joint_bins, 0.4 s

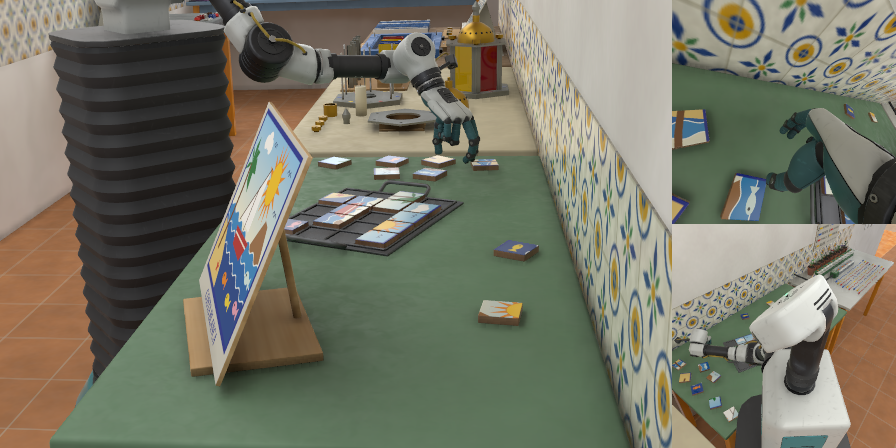R joints 11 37 69 4 -73 74, 403 -606 866, -1 5 -100, 18 -98 -6, 65, tips 15 7 124, 24 87 126, 6 86 125, -10 40 66, -22 39 60. Torso joints 451. Base. Camera -856 -2083 1341, 52 80 -31, 83 -55 -4

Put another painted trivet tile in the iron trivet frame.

158 112 100 134 174 40 172 128 128 128 128 128 128 128 128 128 128 128 128 128 128 128 128 128 128 128
